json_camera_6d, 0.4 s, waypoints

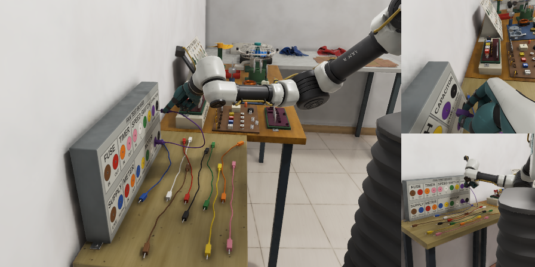R -104 -78 1028, -71 64 29, 16 -25 96, 1, tips 16 35 124, 16 58 125, 7 44 65, -10 42 58, -21 41 52. Base. Camera 532, 0 -91 -42
{"arm": {"position": [-0.104, -0.078, 1.028], "rotation": [-0.684, -0.726, -0.072, 0.161, -0.247, 0.955], "gripper": 0.001, "thumb": [0.016, 0.035, 0.124], "index": [0.016, 0.058, 0.125], "middle": [0.007, 0.044, 0.065], "ring": [-0.010, 0.042, 0.058], "little": [-0.021, 0.041, 0.052]}, "base": [0.000, 0.000, 0.000]}

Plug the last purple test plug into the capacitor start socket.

{"arm": {"position": [-0.109, -0.079, 1.029], "rotation": [-0.698, -0.711, -0.083, 0.142, -0.251, 0.957], "gripper": 0.000, "thumb": [0.017, 0.039, 0.123], "index": [0.017, 0.053, 0.124], "middle": [0.007, 0.044, 0.065], "ring": [-0.010, 0.042, 0.058], "little": [-0.021, 0.041, 0.053]}, "base": [0.000, 0.000, 0.000]}
